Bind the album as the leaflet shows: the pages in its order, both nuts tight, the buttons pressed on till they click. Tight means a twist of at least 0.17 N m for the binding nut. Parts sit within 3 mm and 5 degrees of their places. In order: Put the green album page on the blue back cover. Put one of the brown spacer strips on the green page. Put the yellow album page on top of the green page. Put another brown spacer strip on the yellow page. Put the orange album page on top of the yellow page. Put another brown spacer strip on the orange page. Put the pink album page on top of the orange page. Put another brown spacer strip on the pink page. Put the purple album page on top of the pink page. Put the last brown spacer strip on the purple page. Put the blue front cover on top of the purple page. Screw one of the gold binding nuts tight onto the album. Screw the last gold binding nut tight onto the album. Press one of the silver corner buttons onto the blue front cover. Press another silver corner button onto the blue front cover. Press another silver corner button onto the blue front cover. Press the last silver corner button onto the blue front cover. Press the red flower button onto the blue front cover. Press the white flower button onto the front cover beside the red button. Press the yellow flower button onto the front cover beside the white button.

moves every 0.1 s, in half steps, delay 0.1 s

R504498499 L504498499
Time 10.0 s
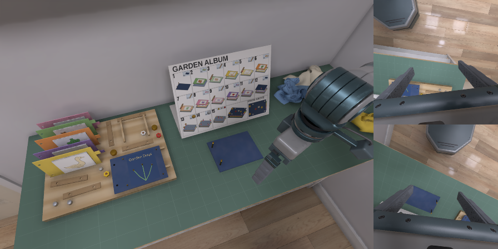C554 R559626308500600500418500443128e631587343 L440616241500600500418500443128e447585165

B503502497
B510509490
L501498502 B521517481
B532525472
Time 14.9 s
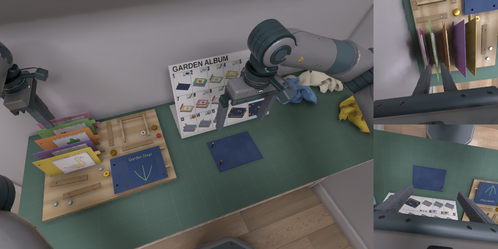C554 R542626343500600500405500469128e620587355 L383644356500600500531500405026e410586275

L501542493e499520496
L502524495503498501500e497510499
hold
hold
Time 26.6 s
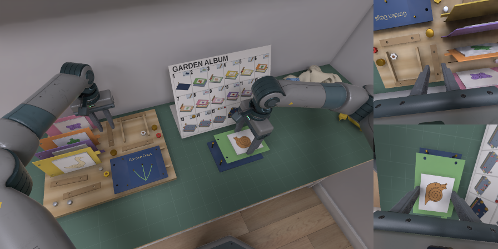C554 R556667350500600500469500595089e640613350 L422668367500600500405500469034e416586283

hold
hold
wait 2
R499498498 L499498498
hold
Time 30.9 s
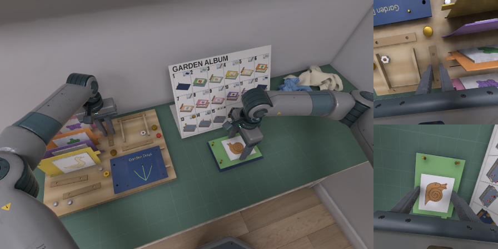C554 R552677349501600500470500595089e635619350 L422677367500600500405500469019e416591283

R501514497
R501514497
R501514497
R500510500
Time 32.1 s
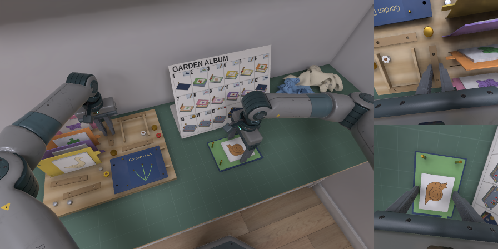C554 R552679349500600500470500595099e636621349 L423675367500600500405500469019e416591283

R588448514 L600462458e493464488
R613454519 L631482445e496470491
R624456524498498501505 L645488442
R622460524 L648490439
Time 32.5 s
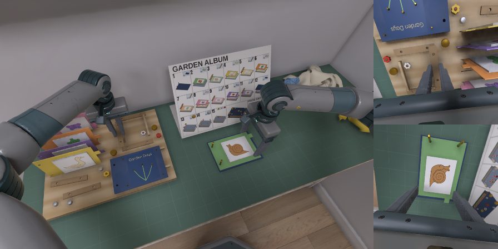C554 R566670352500600501470499595099e648615347 L438670361499600501405499469019e414585280

R612462522 L648492439
R588470514 L649492440
R562478510 L651492446e536484537
R535488506 L654490453e546482546
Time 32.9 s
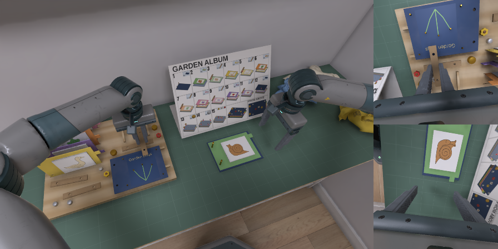C554 R583665356499600500469500595104e665610339 L462669351499600501405499469019e416581281

L655490462e559482556
L655492468e571488564
L656492474e581490569
L657492478e591490571
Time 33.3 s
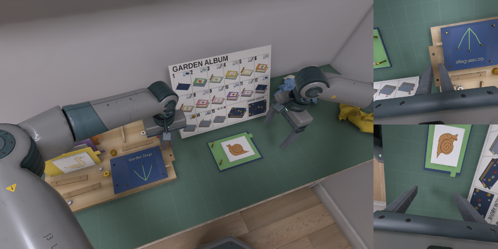C554 R586664356500600500469500595104e668609337 L487667345499600500405499469019e424578289

L658490480
L654490481
L646492482
L619502485
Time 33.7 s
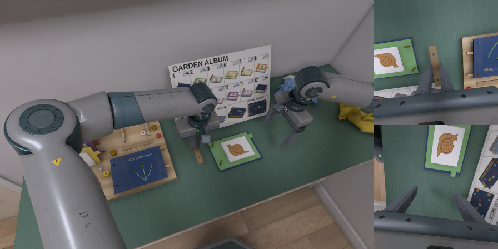C554 R587664356500600500469500595104e668609337 L513666343499600500405499469019e440576301

L585508487
L546510492
L519506494
hold
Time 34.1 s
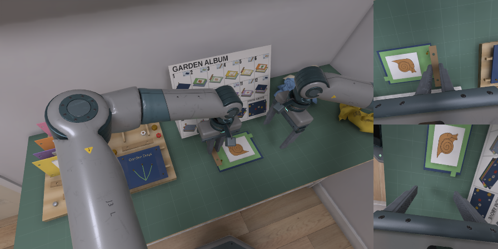C554 R587664356500600500469500595104e668609338 L526667341500600500405500469019e451577307

hold
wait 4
R497496497 L497498497
hold
hold
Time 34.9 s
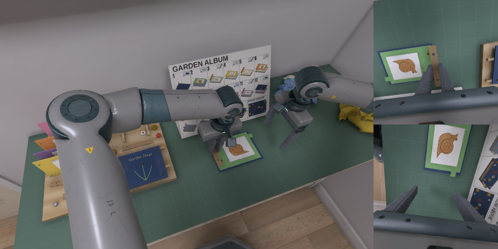C554 R586664356500600500469500595104e668609337 L527668341500600500405500469019e452577308

hold
hold
L512500502500502500500
L522502506
L526506507e529506514
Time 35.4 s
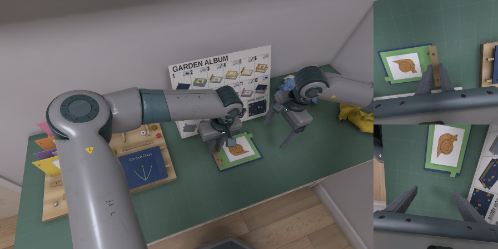C554 R586664356500600500469500595104e668609338 L527668341500600500405500469019e452577308

L522506506e526502511
L512508504
R499498496 L504508500
L501510497
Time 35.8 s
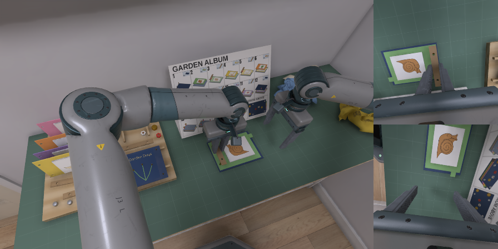C554 R586664356500600500469500595104e668609338 L531669343500600500405500470019e456578310

L499510496
hold
hold
hold
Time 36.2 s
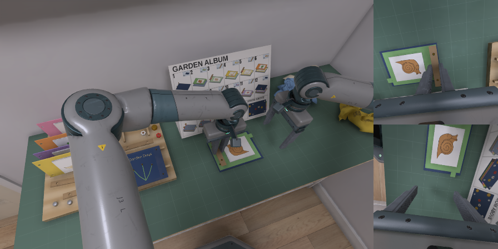C554 R586664356500600500469500595104e668609338 L531671342500600500405500470019e456579310

L499498498
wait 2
L499500498
L499502498499500498500
L499504496
L499504496
L499506496
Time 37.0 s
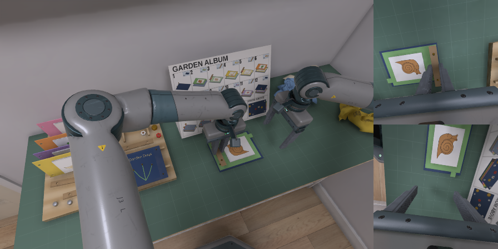C554 R586664356500600500469500595104e668609338 L531671343501600499405500470019e456579310

L499506498
L499508498
L499508498
L499512498
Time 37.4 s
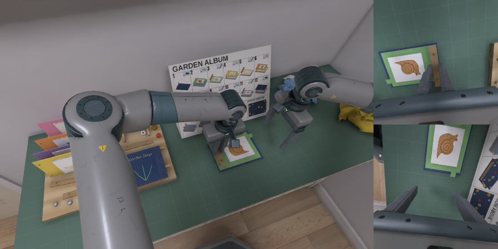C554 R586664356500600500469500595104e668609338 L531673343501600499405500470019e456580310

L499512498500498500500
L499514498
L499512496
L499512496500500500500
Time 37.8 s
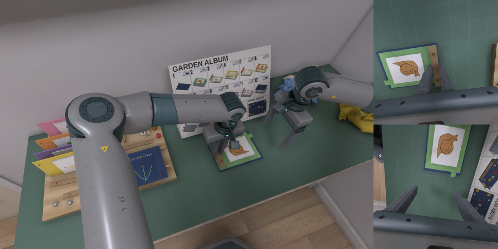C554 R586664356500600500469500595104e668609338 L531675343501600499405500469019e456582310

L499512496
L499514498
L499514498
L499514498
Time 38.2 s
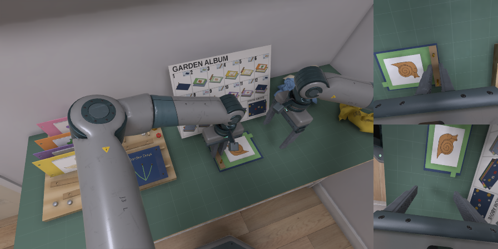C554 R586664356500600500469500595104e668609338 L531677342501600499405500469019e456583311

L499514498
L499510498
hold
hold
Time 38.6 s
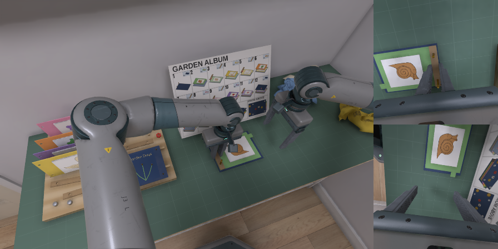C554 R586664356500600500469500595104e668609338 L531680342500600499405500469019e457585311

hold
L499500496500500500514
L499500496500500500508
hold
L499498498
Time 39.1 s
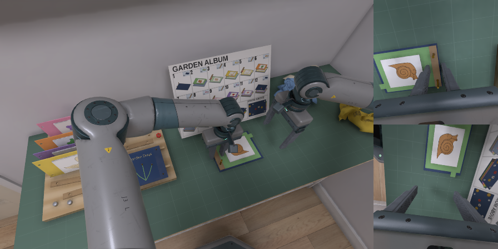C554 R586664356500600500469500595104e668609338 L531680342500600499405500469027e457585311

L499482498
L499456498
L483428496500496500500
L454412493500486500500e459442473
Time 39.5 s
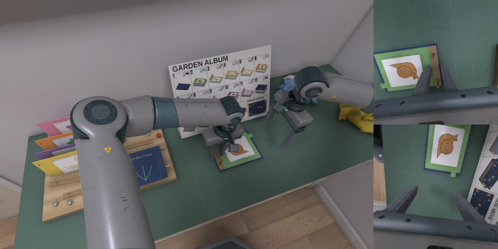C554 R586664356500600500469500595104e668609338 L531678342500600499405500469027e456584311

L415416487500474500500e426444456
L379434484500462500500e403454442
L358452479500454500500e387468429
L347462479498450501500e384476419
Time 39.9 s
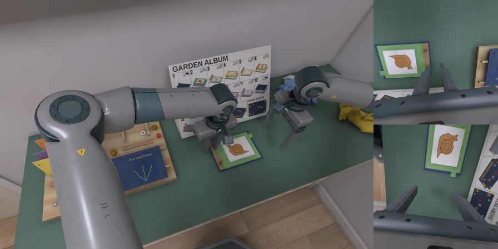C554 R586664356500600500469500595104e668609338 L520665341500600500409500458027e446575304

L345466478498448501500e388480414
L344466476498448501500e394484409
L342466477498448501500e399486403
L342466477500448500500e407492402
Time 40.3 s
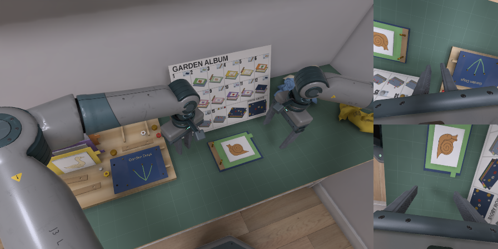C554 R586664356500600500469500595104e668609338 L495659338501600499425500434027e427571290

L342466477500448500500e415492401
L342466477501448502500
L342466477499448503500
L345466478499450503500
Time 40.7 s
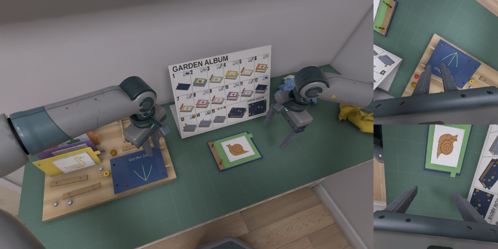C554 R586664356500600500469500595104e668609338 L469654335501600500448500415027e412569273

L345466478499450503500e450500412
L345466478499450503500e456500416
L342470477501448502500e462502422
L342474477501448502500e467506429
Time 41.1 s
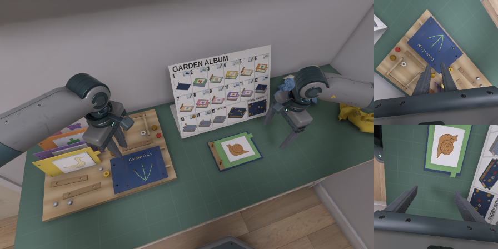C554 R586664356500600500469500595104e668609338 L444648331501600499474500403027e403569258

L340482478501448502500
L342486477499448503500
L347490477499448503500
L356492480501452502500e487510467
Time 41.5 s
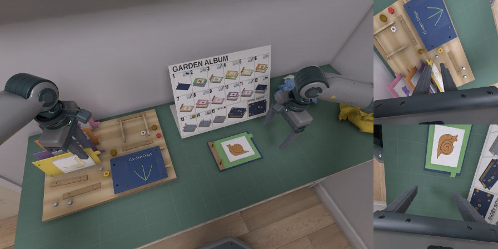C554 R586664356500600500469500595104e668609338 L418645328501600500503500400027e397571245

L379494482501460502500
L409494487501470502500
L445494492499482503500
L473496496
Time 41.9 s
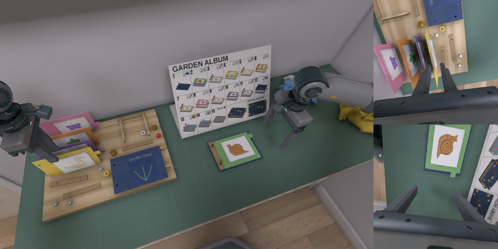C554 R586664356500600500469500595104e668609338 L396644325501600500528499404027e395573240

hold
hold
hold
hold
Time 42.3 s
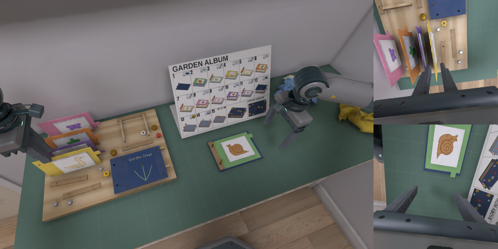C554 R586664356500600500469500595104e668609338 L393644325500600499531499405027e395573240

hold
hold
L504496500
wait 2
L504498499
hold
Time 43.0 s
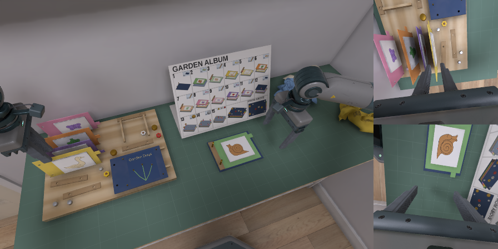C554 R586664356500600500469500595104e668609338 L393644325500600499531499405027e395573240

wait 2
L501516497
L502534499
L500546500
L500544500502498499500
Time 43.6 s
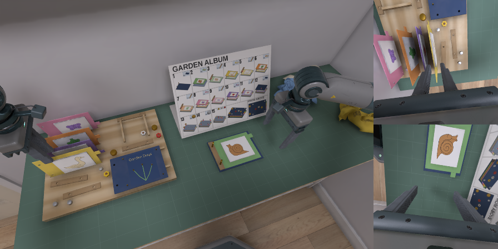C554 R586664356500600500469500595104e668609338 L393646325500600499531499405027e395574240

L500530500
hold
hold
hold
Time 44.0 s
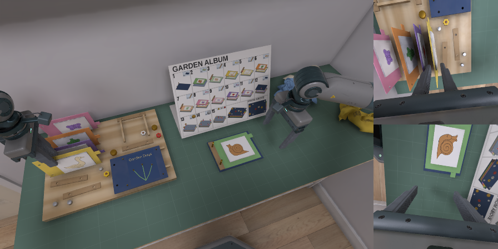C554 R586664356500600500469500595104e668609338 L393652325501600500532500405027e394576240

L501498497500502500473
hold
hold
hold
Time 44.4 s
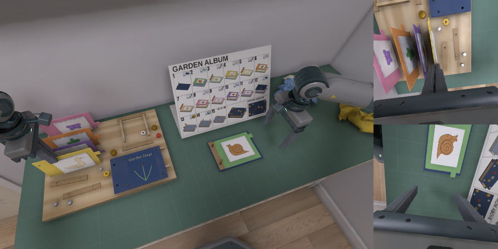C554 R586664356500600500469500595104e668609338 L393653325501600500531500405001e394577240

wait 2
R483494496503496503500 L502468499
R461488494507490508500 L504438500e507474506
R425478489513480516500 L524412506e512460513
R395470486517472521500 L548408513
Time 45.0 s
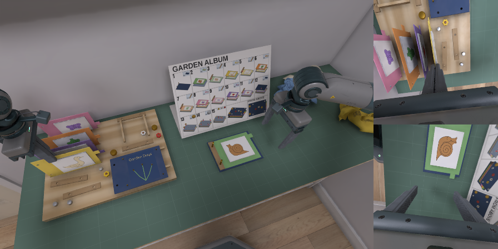C554 R584663356498600501467498595104e667609338 L393649325501600500531499405001e395575240

R368464482522464528500 L582422521
R352460480525460529500e425504539 L605440527500496500500
R342456477526458533500 L614462521493480492500
R340454476526458533500 L611472514484462483500
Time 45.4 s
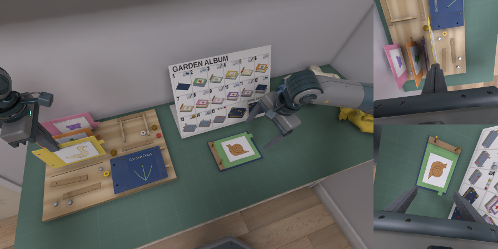C554 R564658354484598511452483586104e658610343 L403636328500600500532500405001e397569243

R339454474527456535500 L607480504479444474500e526484554
R337452475527456535500 L608482500475434469500
R338452472527456535500 L611482497474428467500
R338450472527458535500 L613480496473428465500
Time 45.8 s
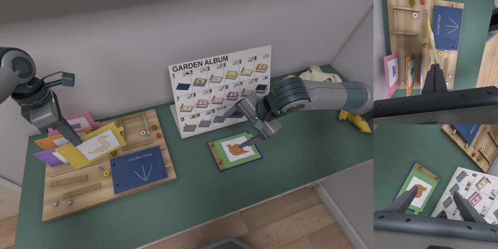C554 R538651350464591518438462569104e643611349 L421633330513599492554486417001e401565251

R340450472526458533500e406518518 L613482498473428465500
R343452473526458533500e411518514 L610482499473428465500
R360456474523462530500 L599484499475436469500e505496507
R381462477521468526500 L587484502479446474500e516460502
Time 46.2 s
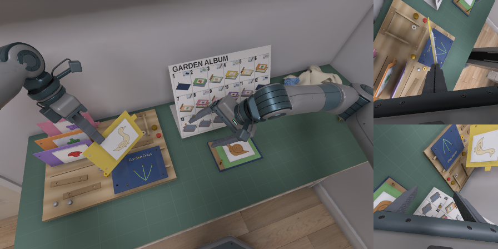C554 R511643346444580520433442546104e628614353 L439630330535593487578463449001e402566254

R397466479518472523500 L578486501482452477500e531420503
R394464478519470525500 L568486503486458480500e542402503
R383460476519468527500 L559486502487460484500e545406504
R390462477519470525500 L539490501491472488500e535434506
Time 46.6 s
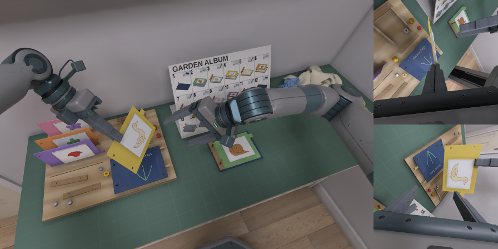C554 R492638342430570516435429527104e617616353 L453628331552585490582447478001e406556254

R409470483516476519500 L522494500495484493500e522466506
R439480488512484514500
R462486491508488510500
R481490495 L504496499
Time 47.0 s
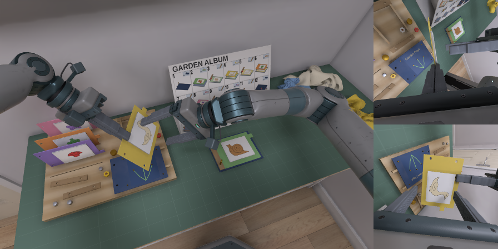C554 R476633339421560511441420510104e607618353 L457627331557582493581443490001e410547254

hold
hold
R501498497
hold
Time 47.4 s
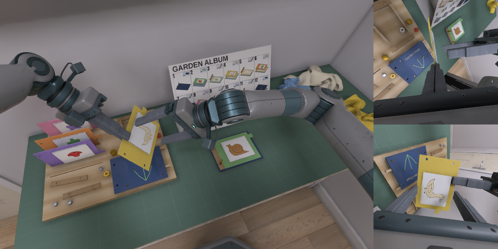C554 R473632338419558510443418507104e605618353 L458627331557582493581442490001e410547254

hold
hold
hold
R506498500
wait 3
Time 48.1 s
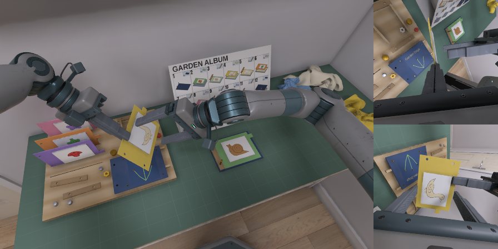C554 R473632338419558510443418507104e605619353 L458627331557582493581442490001e410547254

R504498499
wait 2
R489508500499500503497
R475518502
R467524503
R469522504
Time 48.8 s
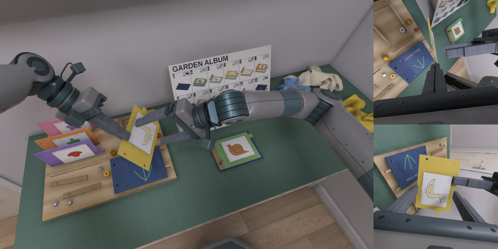C554 R472633339419557510443418507101e605620353 L458627331557582493581442490001e410547254

R475516502
R484512502
hold
R497502499
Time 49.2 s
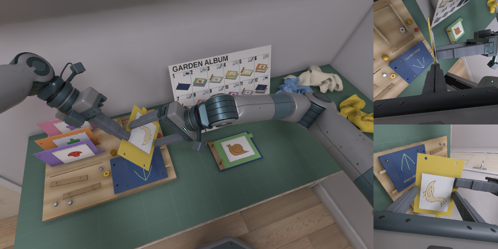C554 R467636339418557509443418507101e601622352 L457627331557582493581442490001e410547254

R499498498
hold
hold
R501498497500502500469
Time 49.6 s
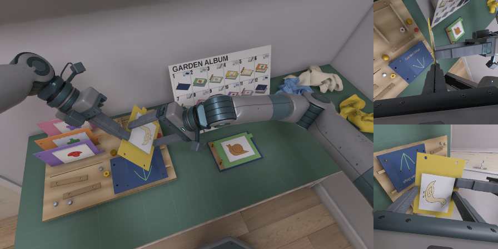C554 R466637340418557510443418507101e600622352 L458627331557582493581443490001e410547254

hold
hold
R504498499
hold
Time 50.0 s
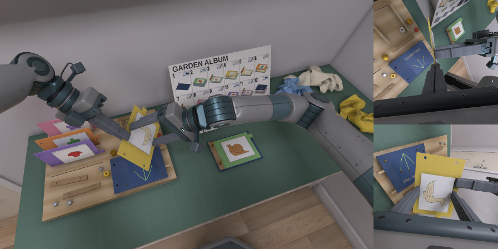C554 R466637340419557510443418508089e600622352 L458627331557582493581443490001e410547254

hold
L502498499500498500515
hold
hold
hold
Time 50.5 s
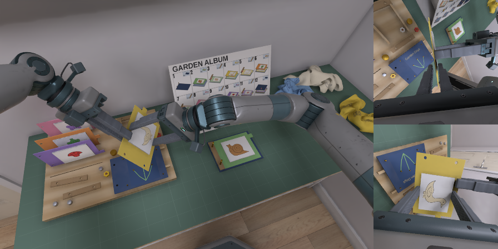C554 R466637340419557510443418508089e600622352 L457627331557582493581443490016e410547254

L497486499
L485468500
L475454502
L468452502
